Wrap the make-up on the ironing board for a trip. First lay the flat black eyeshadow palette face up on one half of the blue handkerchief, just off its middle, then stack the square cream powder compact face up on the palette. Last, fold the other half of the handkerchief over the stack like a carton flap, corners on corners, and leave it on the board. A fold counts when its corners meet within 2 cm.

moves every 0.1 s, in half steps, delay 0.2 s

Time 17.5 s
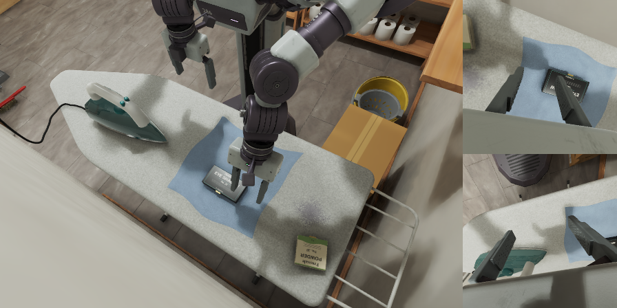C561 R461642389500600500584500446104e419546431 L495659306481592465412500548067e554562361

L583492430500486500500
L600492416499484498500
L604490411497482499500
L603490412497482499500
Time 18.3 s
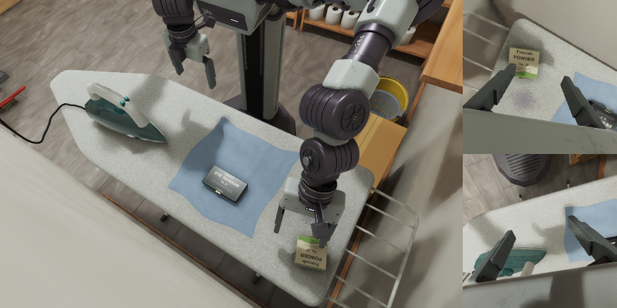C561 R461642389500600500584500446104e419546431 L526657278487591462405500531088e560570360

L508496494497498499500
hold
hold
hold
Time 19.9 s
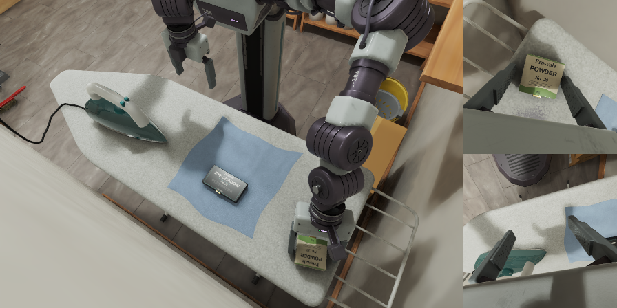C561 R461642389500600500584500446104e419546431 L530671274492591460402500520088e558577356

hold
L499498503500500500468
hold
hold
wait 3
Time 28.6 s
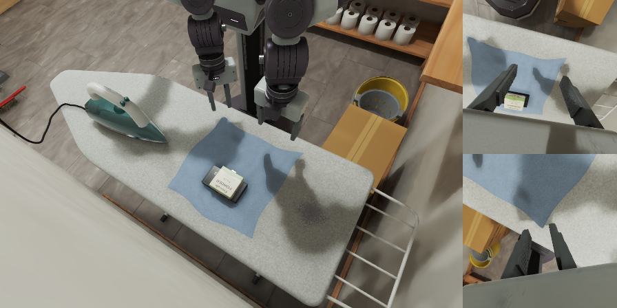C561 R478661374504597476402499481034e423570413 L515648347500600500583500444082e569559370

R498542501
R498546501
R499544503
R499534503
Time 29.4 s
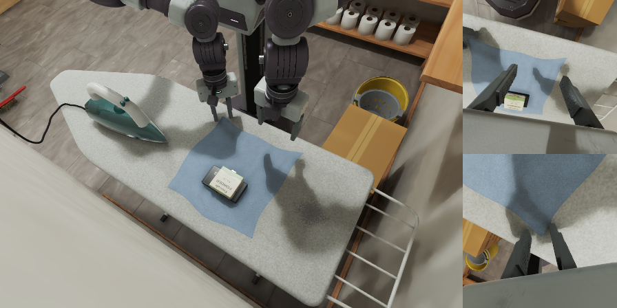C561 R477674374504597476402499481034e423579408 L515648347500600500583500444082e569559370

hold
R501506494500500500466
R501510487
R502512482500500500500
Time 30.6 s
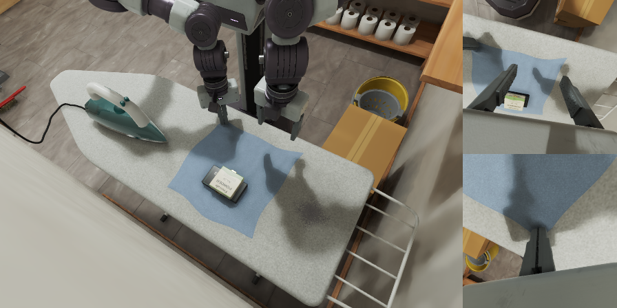C561 R478675370504597477402500480001e424581408 L515648347500600500583500444082e569560370

R491446487494470509500
R484428479493460512500e498442523
R473418467491452516500
R464424454491450516500
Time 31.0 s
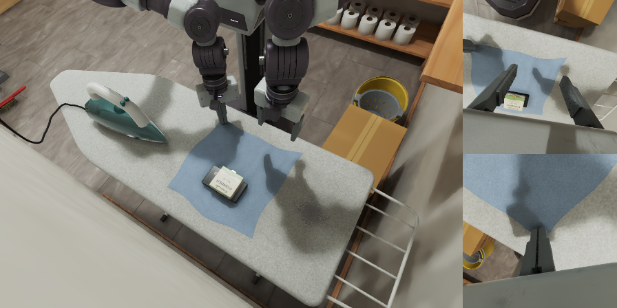C561 R477667367504597474407494463001e424573410 L515648347500600500583500444082e569559370

R459436443491450516500
R452446431492448517500
R448462426491450518500
R445476424491452518500
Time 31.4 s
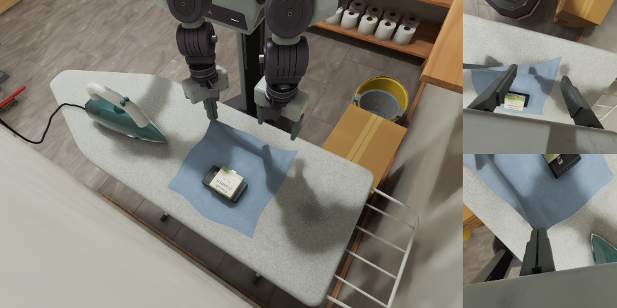C561 R470655358503595470424483437001e423564415 L515648347500600500583500444082e569559370

R445494424492452520500
R445506424492450520500
R447524425492450520500
R451538430492450520500
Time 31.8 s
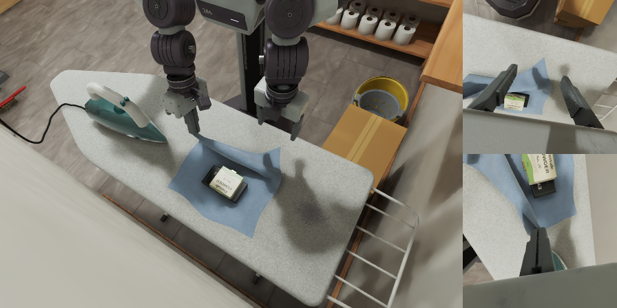C561 R459651342501594466452471417001e424565414 L515648347500600500583500444082e569559370

R456552438491450523500
R463558448491450523500e501564473
R474560465492456520500e492568474
R480554477492466517500e489560481
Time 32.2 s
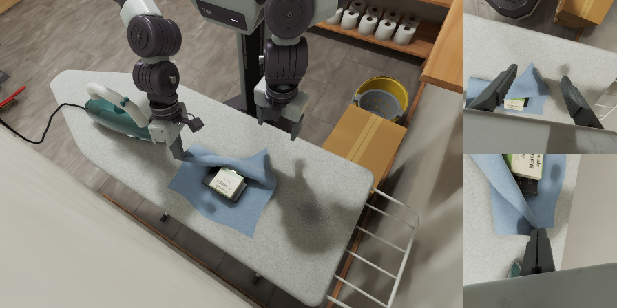C561 R449659328500593462488462408001e426574410 L515648347500600500583500444082e569559370

R488542489494474513500e493546486
R495534496497480509500
R497522499497486507500
R498514501496490505500
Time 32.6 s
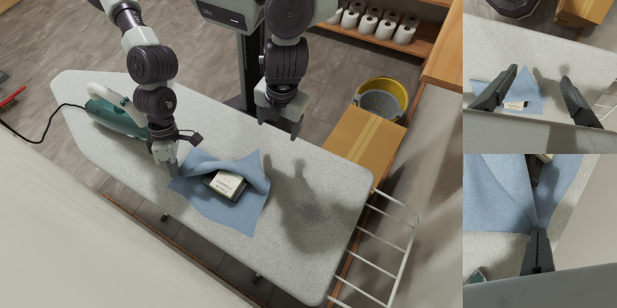C561 R446670323499591459515459410000e424583407 L515648347500600500583500444082e569559370

R499506503
hold
hold
hold
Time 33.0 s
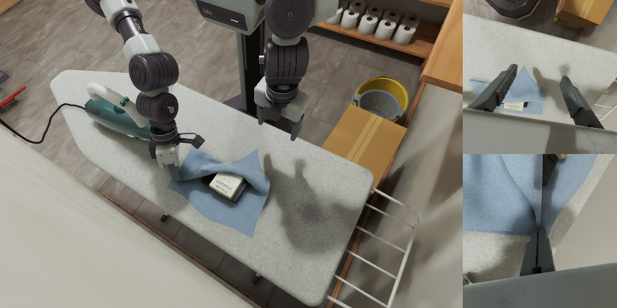C561 R446672323499590457520458411000e423584407 L515648347500600500583500444082e569559370

R499498503501500502534 L487508499500496500460
L473520496500492500460
R499496503500500500500 L452538489500486500460
R498494504 L438548486500482500460
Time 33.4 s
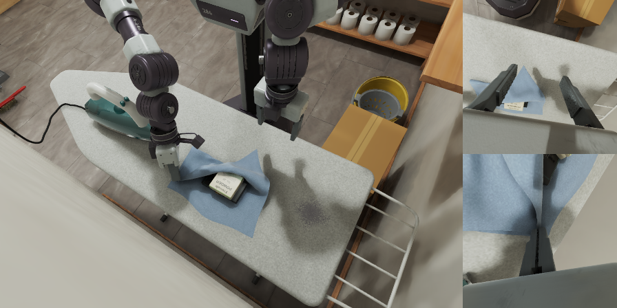C561 R446672323499591458520459411006e424584407 L514650347500600501584500446080e566560369

R498482504 L438548486500480500465
R498470504 L450538490498484501500
R501452504 L469522494
R502440503 L487508499498496501500
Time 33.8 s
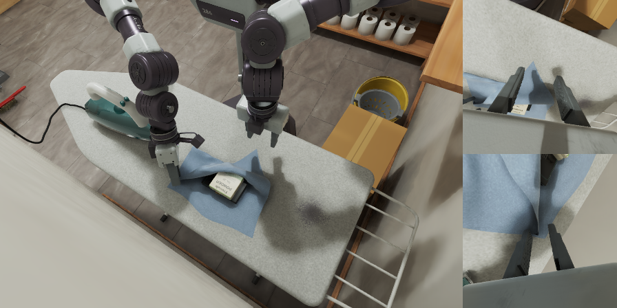C561 R445669323499590457520458411035e424582407 L502660343500600501590500457042e554562362

R502446503
R501460504
R498478504
hold
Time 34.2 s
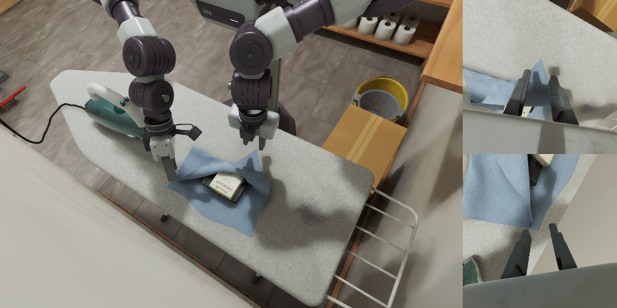C561 R446660323499590457520458411034e424576409 L500661343500600500591500459034e552562361

hold
hold
hold
L501506504
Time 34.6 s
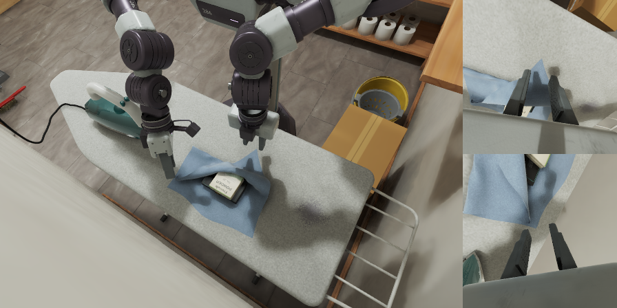C561 R446659323499590457520459411035e424575410 L500661343500600500591500458034e553562361

L499516506
L499532506
L501542504
L501546504
L499542503
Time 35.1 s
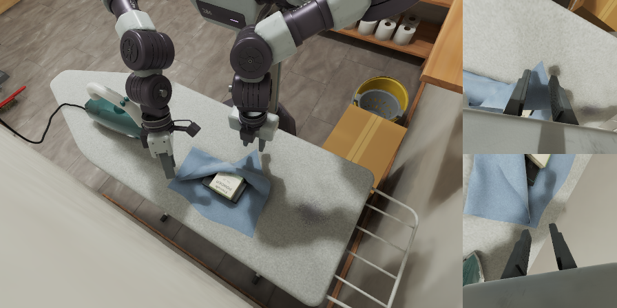C561 R446659323499590457520459411035e425575410 L500667343500600500591500458034e551565359

L499532503
L499522503
L499514503
L499508503
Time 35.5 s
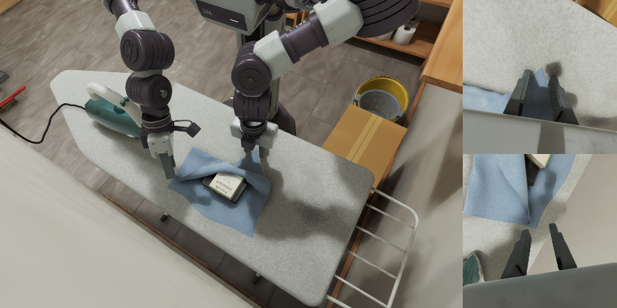C561 R446659323499590457520459411035e425575410 L500674343500600500591500458034e550569357

hold
hold
hold
L498508497500500500490
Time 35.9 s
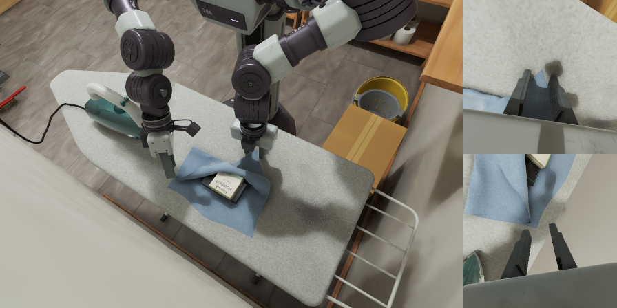C561 R446659323499590457520458411035e425575409 L500675343500600500591500459034e550569356

L493510490500500500490
L492512488501500502490
L492510488503500501490
L494510492502500499490
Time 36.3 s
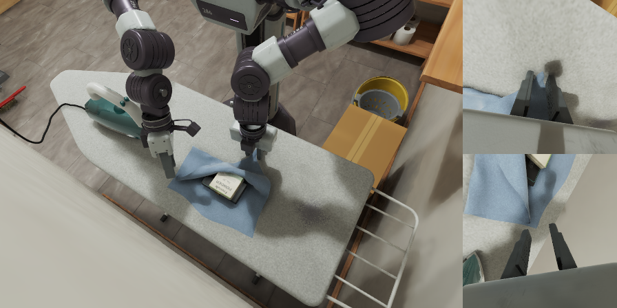C561 R446658323499590457520458411035e425575409 L499675341500600500591500459019e549570356

L497508495500500500492
L497506499500500500495
hold
hold
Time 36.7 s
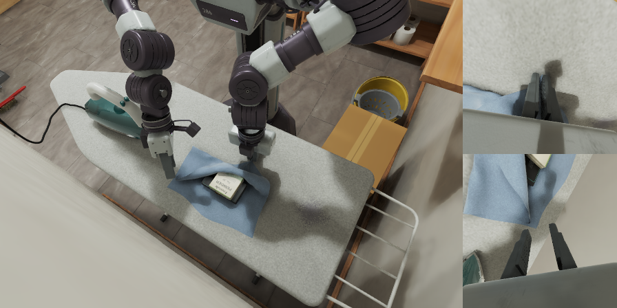C561 R446659323499591457520459411035e425576409 L499676340500600500591500459002e548570355

hold
L500494500498510501500
L501482497498524501500
L503462491496542501500
L503446483496556501500e510476515
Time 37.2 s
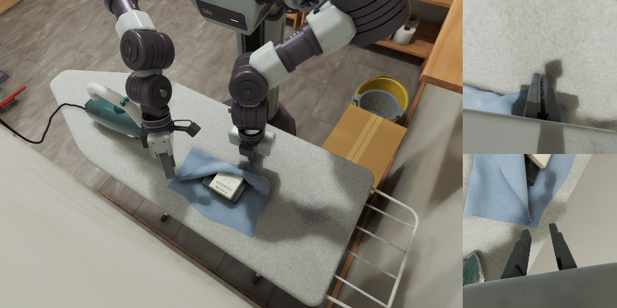C561 R446659323499591458520459411035e425575410 L499675339500600500588500452002e548569356

L504440473493568500500
L506442462492574498500
L506446451491576497500
L504454442492574496500
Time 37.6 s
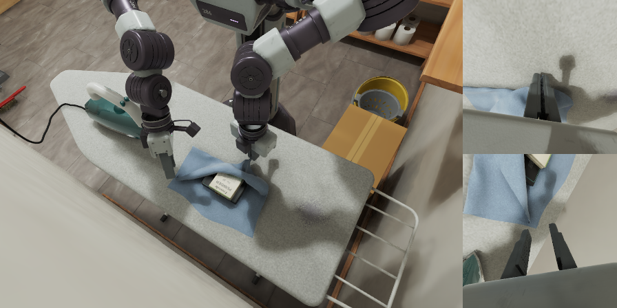C561 R446658323499590457520458411035e424575410 L500666335499600496564498424002e551563360

L503462433492576496500e486494500
L504470430491576494500e486506493
L504480427489576495500
L504490427490576492500
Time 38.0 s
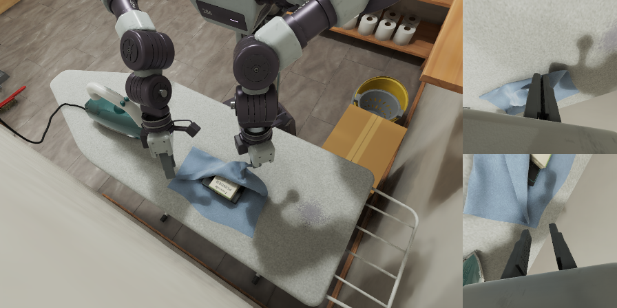C561 R446659323499590457520458411035e425575410 L501656321498600491511491401002e549561361

L503500426489576491500e467514483
L500508428489576491500e468524478
L499520433489576491500e469528479
L499528441489574491500
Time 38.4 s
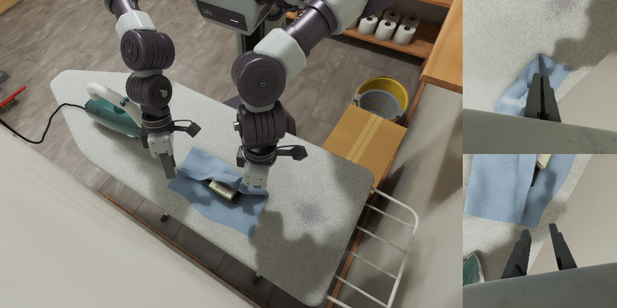C561 R446658323499590457520458411035e424575410 L501656307497599487466487407002e544563359

L500536450488574489500
L497540456488572489500
L496544469488566489500
L496542479491558489500e488534482
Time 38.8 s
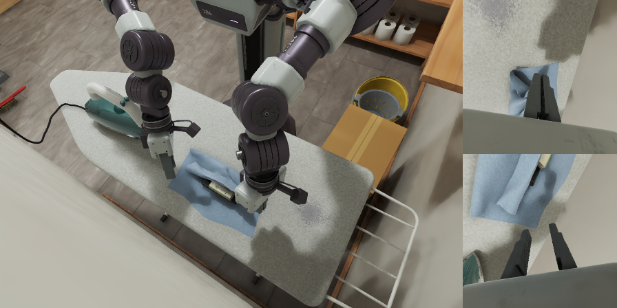C561 R446659323499590457520458411035e424575410 L501663294496598481420486442002e538567356

L498536489492550491500e496532483
L497528495493540493500e497524488
L498520501494528494500
L498514501495518496500
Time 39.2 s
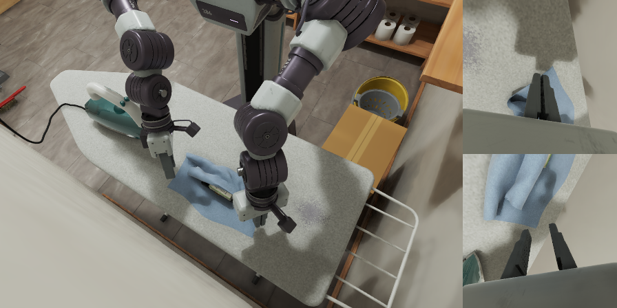C561 R446659323499590457520459411035e424575410 L500671290495597478404489474002e537572353

hold
hold
L499498503500500500500
hold
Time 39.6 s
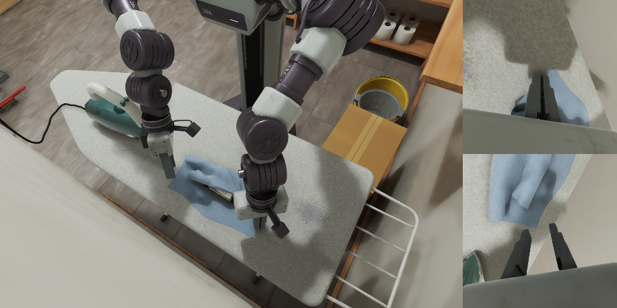C561 R446659323499590457520458411035e424575410 L500673290495597476402490482002e537572353

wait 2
R513502506496504498473
R532510508491510494500e498516494
R552518513487516492500e497524492
R563524516485518488500e502528489
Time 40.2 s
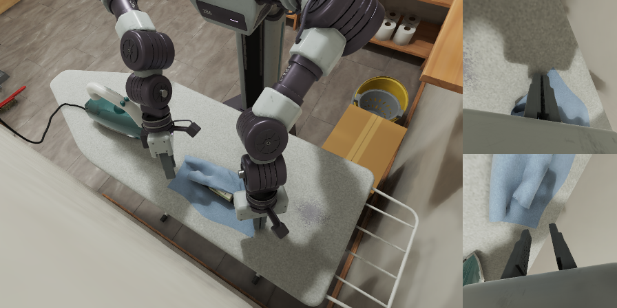C561 R448660323499589455517456412026e424576409 L500673290495597477402490482002e537572353

R556532516486516490500
R539540512490512492500
R518540505
R503536501
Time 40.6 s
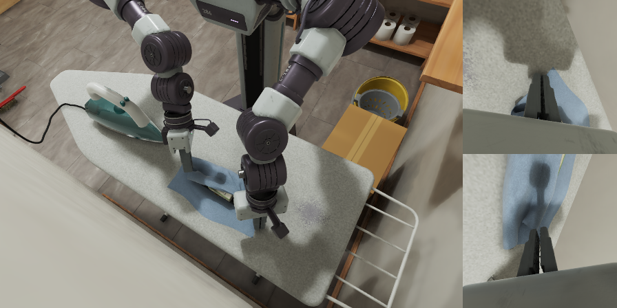C561 R459666325499585448504448415005e424581408 L500673290495597477402490482002e537573353

R490526492
R484516484
R481506474
R478502471
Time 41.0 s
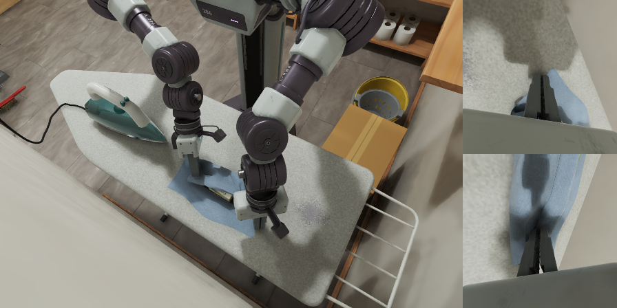C561 R458672323499585447503447415005e425585406 L500673290495597477402490482002e537573353

R477500469
R476500468
R476498468
R476496471
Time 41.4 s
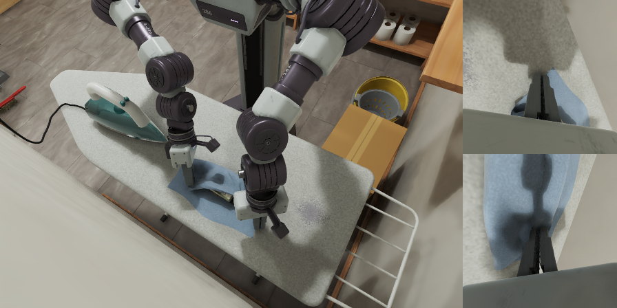C561 R454673316499585447503447415005e426588405 L500673290495597477402490482002e537572353

R476486475
R477474479
R472456487
R467444498
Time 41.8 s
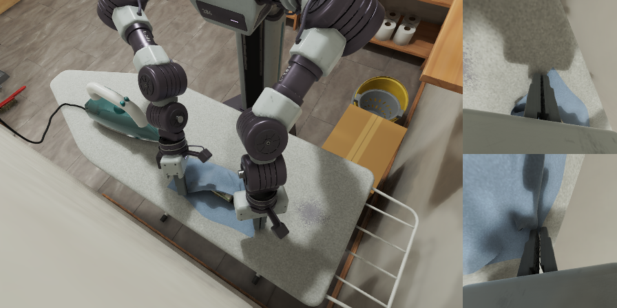C561 R449671310500585447503448415005e428590404 L500673290495597477402490482002e537572353

R460434508
R456436517
R459444518
R470460513
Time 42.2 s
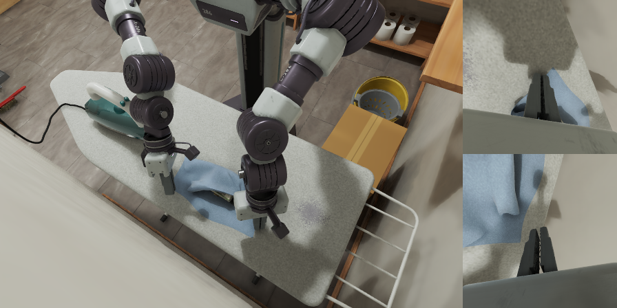C561 R442659311499585447503447415005e424583407 L500673290495597477402490482002e537572353

R486478507
hold
hold
hold
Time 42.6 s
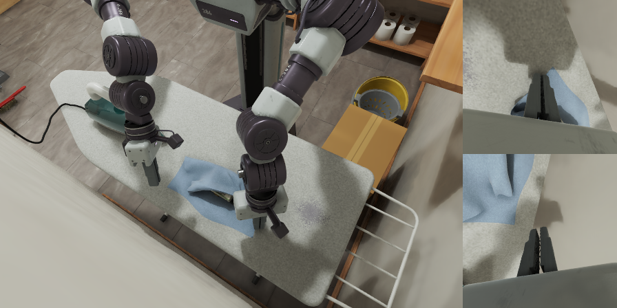C561 R438654312500585447503447415005e421579409 L500673290495597477402490482002e537573353

hold
hold
L496490505
L490482507
L481470508
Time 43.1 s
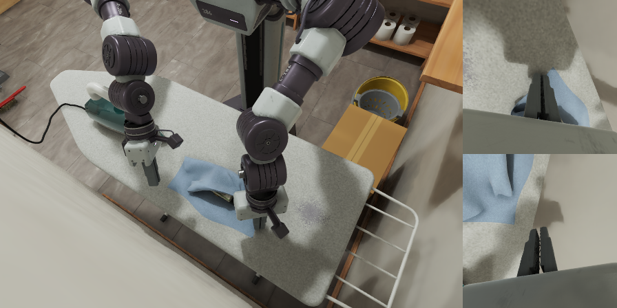C561 R438654312499585447503447415005e421579409 L500672290495597477402490482002e537572353

R499496506 L474462508e481494501
L467458505e480500499
L464462500e478512493
L465478494e475526488
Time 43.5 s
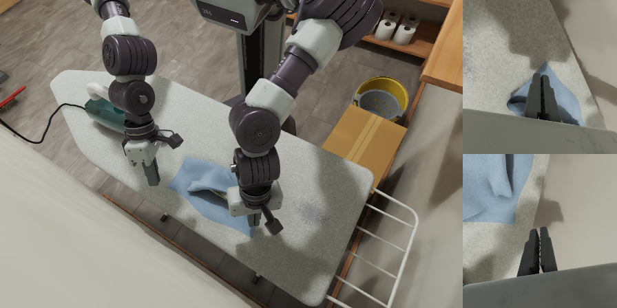C561 R438654312499585447503447415005e421579409 L495666291495597476402490482002e535570354

L468494492e474536483
R499500503 L479514494e479540483
L486526497
L497532502
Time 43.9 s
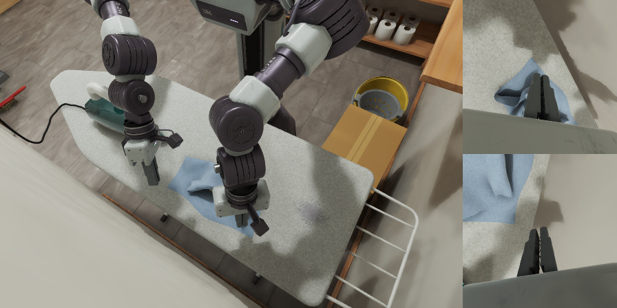C561 R438654312499585447503447415005e421579409 L489666289495597477402491482002e532575352

L501528504
L503520505
L502514503
L501506504
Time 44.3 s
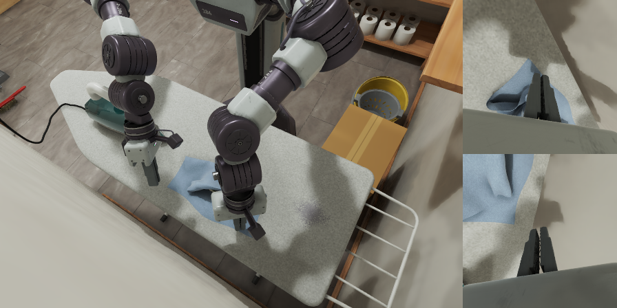C561 R438654312499585447503447415005e421579409 L489671289495597477402491482002e531578350

hold
hold
hold
hold
R514506510505504489508
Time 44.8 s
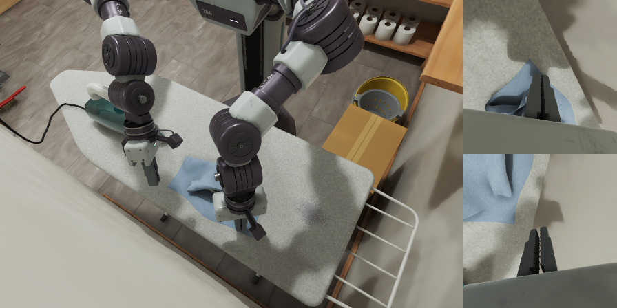C561 R438654312499585447503447415005e421579409 L489672289495597477402490482002e532579350

R532514519513508477500
R555526528525512462500
R571532534534516453500
R580536540539518447500
R580534540540518449500
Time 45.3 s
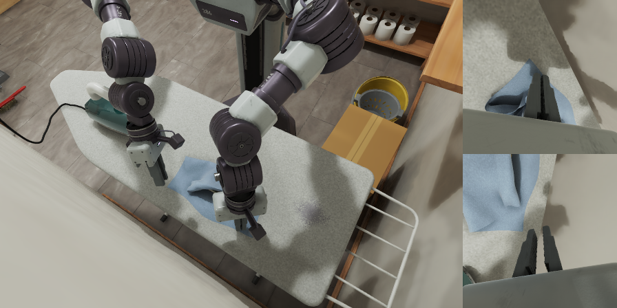C561 R448658316516590460486462409013e423584407 L489672289495597477402490482002e532579350

R567536535536514457500
R550540529529512468500e545556484
R528542520515506483500e516542492
R509542513506502494500e499530496
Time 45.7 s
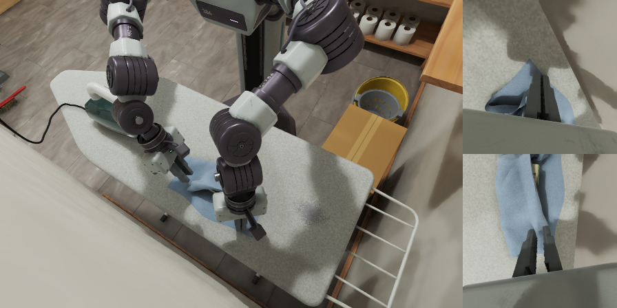C561 R461666322540589479468492405013e432595403 L489672289495597477402490482002e532579350

R500534507e501524497
R497524507
R496512508500504500500
R492508510501508502500
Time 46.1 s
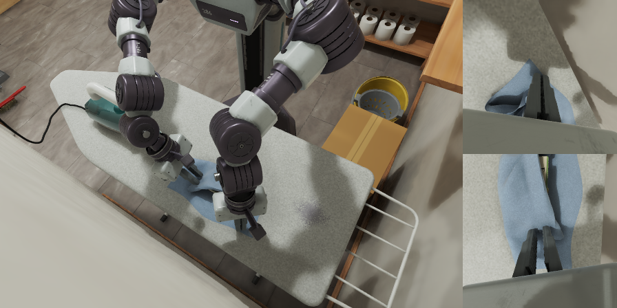C561 R463673322542589481467496406013e431598403 L489672289495597477402490482002e532579350

R484504516503518505500
R476506521506526508500
R471506524507532510500
R471506524507532510500
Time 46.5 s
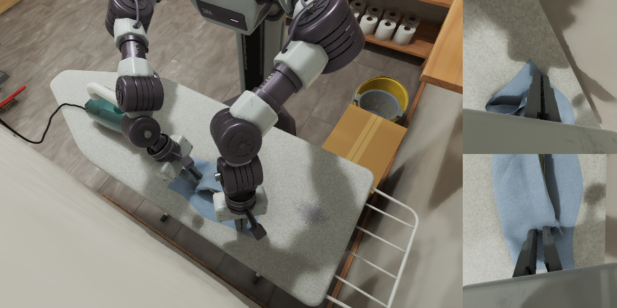C561 R460674324538590478458496410013e426596404 L489672289495597477402490482002e532579350

R473504521504528509500
R478504517502522506500
hold
hold
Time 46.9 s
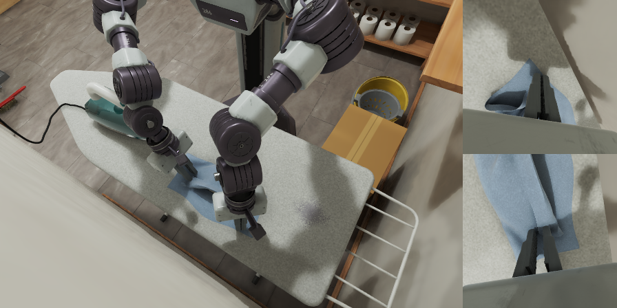C561 R456674327529592475443495418013e419594406 L489672289495597477402490482002e531579350

hold
hold
hold
R496500505503500501540
R496498505504500499540
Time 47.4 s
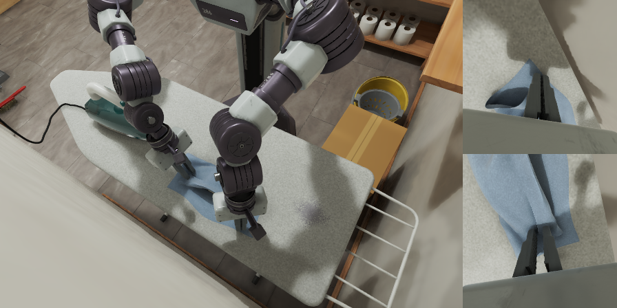C561 R455674327528592474440495420013e418594406 L489672289495597477402490482002e531579350

R496496505504500499540
R495494503503500498540
R495494503502500499533
R495496503
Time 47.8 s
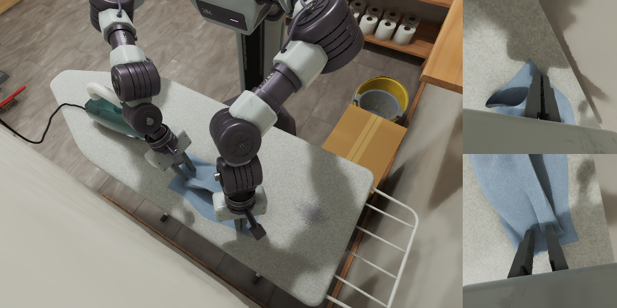C561 R455673327529593476440497420030e420594405 L489672289495597477402490482002e531579350

R497498502
hold
hold
hold
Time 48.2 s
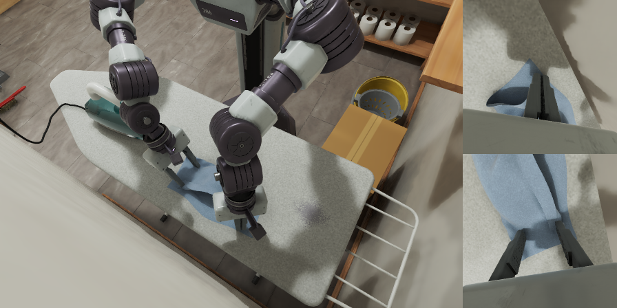C561 R455672327529593476440498420058e421593405 L489672290495597477402490482002e531579350

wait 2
R496500501500500500530
R492498498
R491496497
R492496498
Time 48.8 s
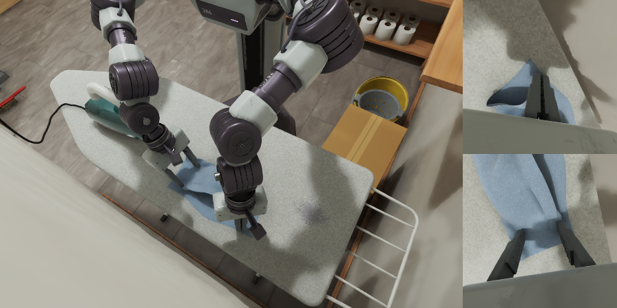C561 R454671326529593476440498420071e421593405 L489672289495597477402490482002e531579350

R494498502
hold
hold
hold
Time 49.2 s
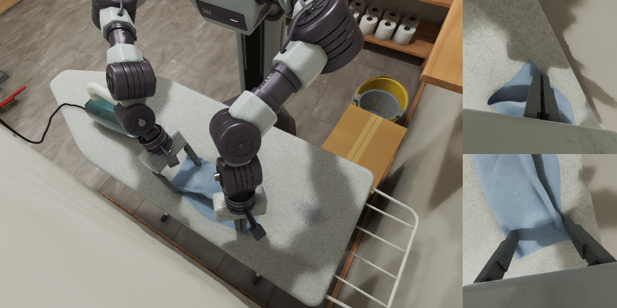C561 R453671325529593476440498420087e422593405 L489672289495597477402490482002e531579350

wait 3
R498498504
R496492501
R495478496
R492464491
